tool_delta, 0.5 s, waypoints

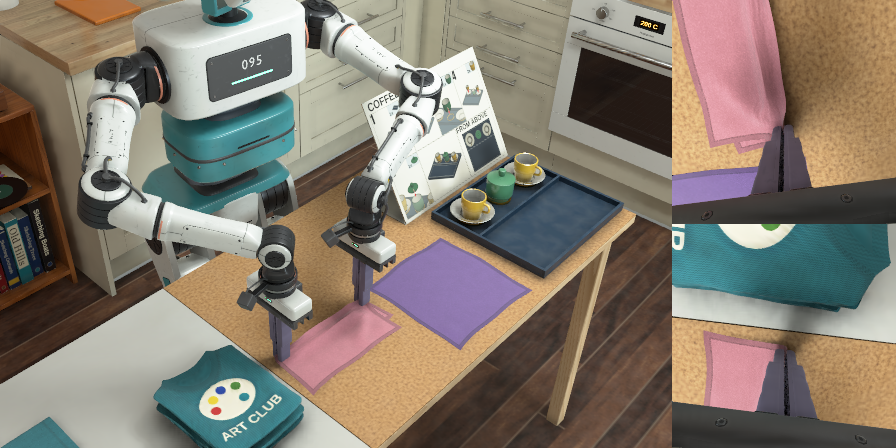R -97 1131 1081, 0 100 0, -71 0 71, 2. L 61 1130 1237, 0 100 0, -71 0 71, 2. Base. Camera 1931, 0 61 80, 100 -1 0

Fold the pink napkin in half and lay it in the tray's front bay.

R501531501500500500499 L499531500500500500501 B500500500
